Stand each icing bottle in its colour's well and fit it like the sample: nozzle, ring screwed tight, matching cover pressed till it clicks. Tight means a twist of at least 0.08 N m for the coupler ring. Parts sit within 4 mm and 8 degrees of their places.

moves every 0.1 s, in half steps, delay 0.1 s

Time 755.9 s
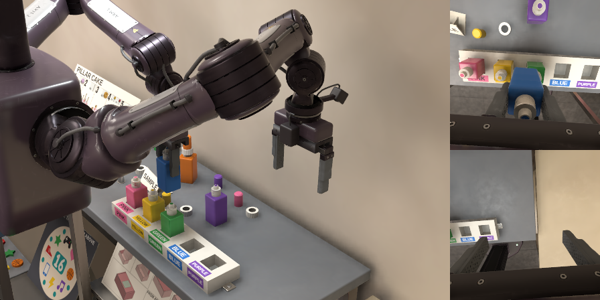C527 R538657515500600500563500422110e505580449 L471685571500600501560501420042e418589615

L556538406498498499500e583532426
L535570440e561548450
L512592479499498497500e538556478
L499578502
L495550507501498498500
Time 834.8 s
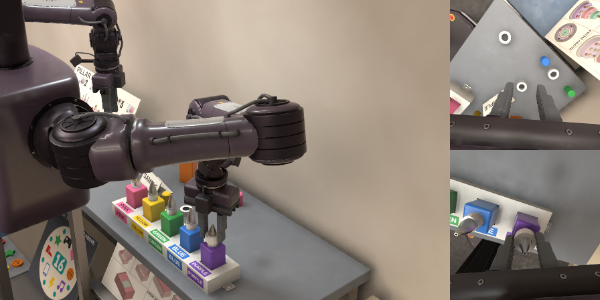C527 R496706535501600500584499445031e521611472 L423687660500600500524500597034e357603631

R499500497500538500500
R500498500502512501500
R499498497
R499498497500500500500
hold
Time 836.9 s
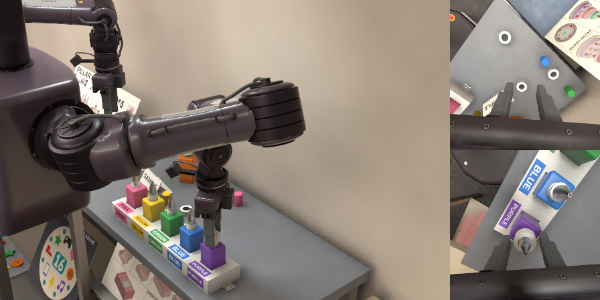C527 R496706535500600500514500599042e520604473 L423687660500600500524500597034e357603631

R499498497500392500500e495478509
R499498497500392500500
R501498498500390500500
R499500497502390501500e495482509
R500500496502392501500e499494504
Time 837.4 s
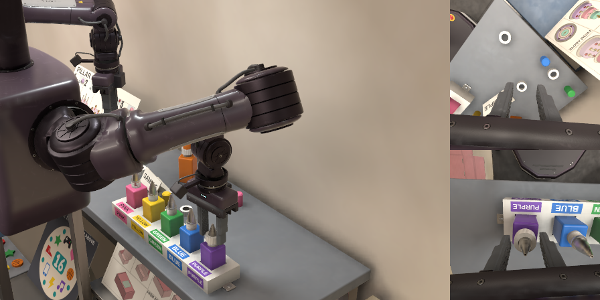C527 R496706535500600500422500562042e518599476 L423687660500600500524500597034e357604631

R500498496500392500500e502504501
R501498496500392500500
R501498498500392500500e499500502
R499500497500392500500
R499500497500394500482
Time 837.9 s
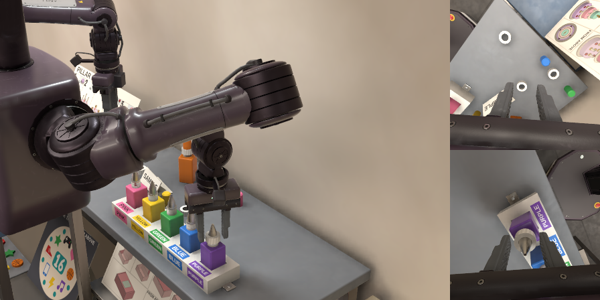C527 R496705535500600500407500464042e518597476 L423687660500600500524500597034e357603631

R501498498500410500500e500500504
R499498497500430500500e506516496
R500500496502462501500
R500500496502488501500
R499500497500498500500
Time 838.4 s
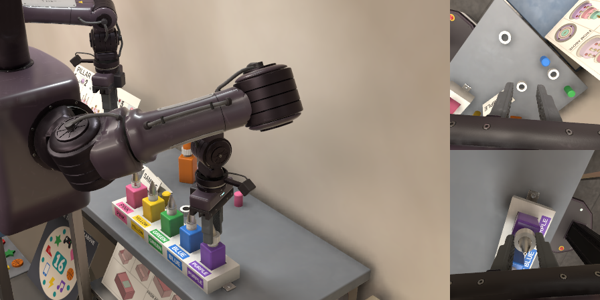C527 R496705535500600500454500411030e518598475 L423687660500600500524500597034e357603631

hold
hold
hold
hold
R501500496500528500500
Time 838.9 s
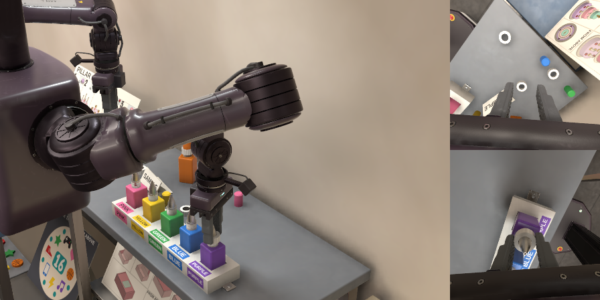C527 R496705535500600500455500411030e518598476 L423687660500600500524500597034e357603631

R501500498500560500500
R499500497500584500500
R500500496500600500500
R500500496500606500500
R500500496500608500500e503514497
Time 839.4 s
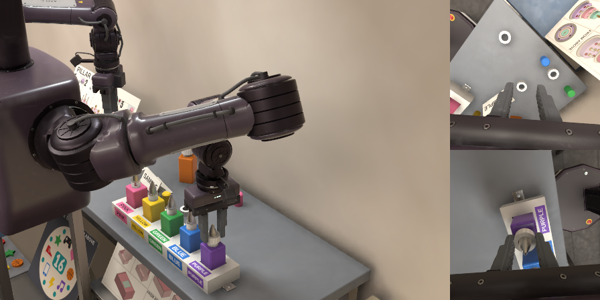C527 R496705535500600500408500461030e519602474 L423687660500600500524500597034e357603631

R500500496500608500500
R500500496500610500500
R499500497500610500500
R499500497500608500500e503514503
R500500496500608500500
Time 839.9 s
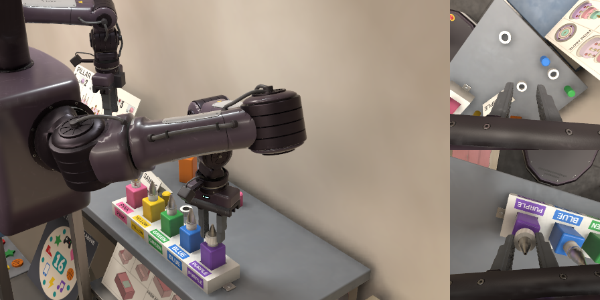C527 R496706535500600500420500560030e520607472 L423687660500600500524500597034e357604631

R500500496500610500500
R499500497498610499500e503514503
R501502498498608499500
R501500496500608500500e500508500
R500500496500610500500e499494504
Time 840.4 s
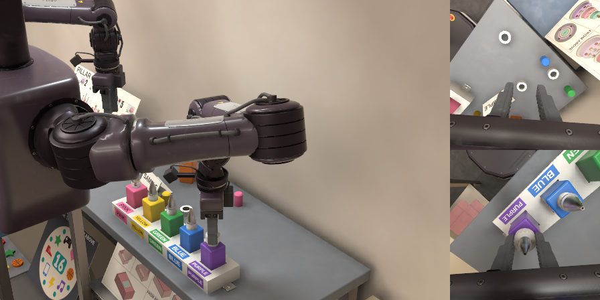C527 R496706536500600500511500599030e521610472 L423687660500600500524500597034e357603631

R500500496500610500500e500494506
R499502497500608500500
R501502498500608500500e501512503
R499502497500610500500e500494506
R499502497500610500500e500492506
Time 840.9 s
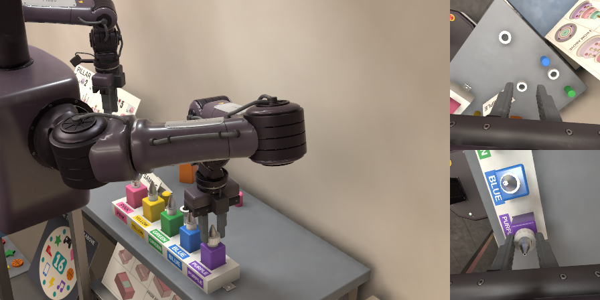C527 R496706535500600500591500541030e521611471 L423687660500600500524500597034e357603631

R501502498500608500500
R500502496500608500500
R500502496500606500514e500510500
R500502496500592500512
R499502497500570500500
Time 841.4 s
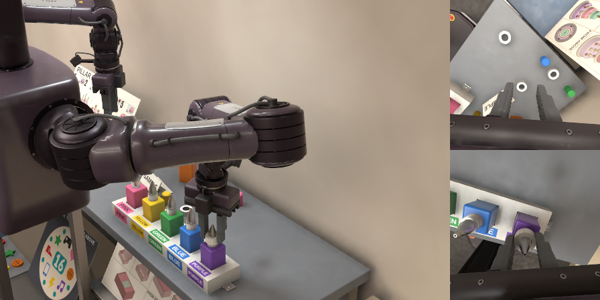C527 R496706535500600500583500444030e521612471 L423687660500600500524500597034e357603631

R499502497500538500500
R500500496500512500500
hold
hold
hold
R501500498
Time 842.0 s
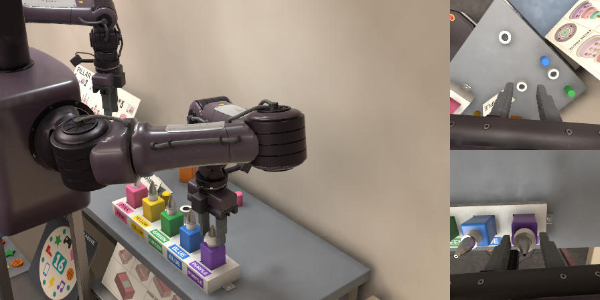C527 R496706535500600500566500425042e521613471 L423687660500600500524500597034e357604631

R501500498
hold
hold
R499498497500472500500
R499498497500442500500
R499500497502418501500e499488504
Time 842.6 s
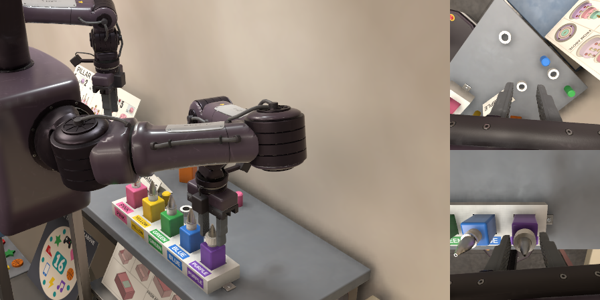C527 R496706535500600500573500431042e521613471 L423687660500600500524500597034e357604631

R499500497500400500500
R499498497500392500500
R501498496500392500500e498486506
R501498498500392500500
R499500497500392500500
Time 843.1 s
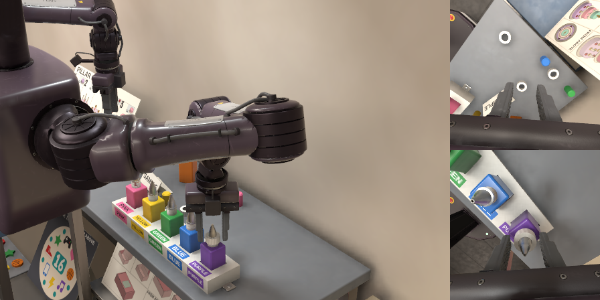C527 R496706535500600500599500516042e521610472 L423687660500600500524500597034e357603631

R499500497500392500500e498484506
R499498497500390500500
R499498497500390500500
R500498496502392501500e496484505
R501498498502392501500
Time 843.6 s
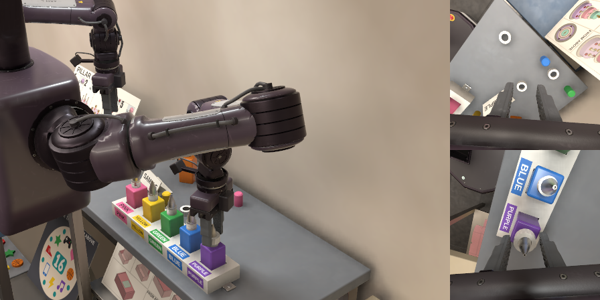C527 R495706535500600499535500593042e520606473 L423687660500600500524500597034e357603631

R501498496500392500500
R499500497500392500500e496482511
R499500497500390500500
R499498497500390500500
R500498496500392500500e495480509
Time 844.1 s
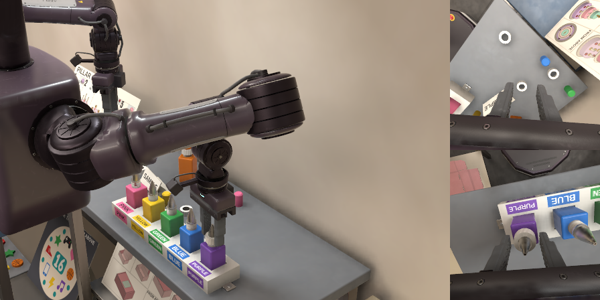C527 R496706535500600500437500578042e519601475 L423687660500600500524500597034e357603631

R499498497502392501500
R499500497502392501500e497492503
R499500497500392500500e502504501
R501498496500392500500
R501498496500392500500e502504501
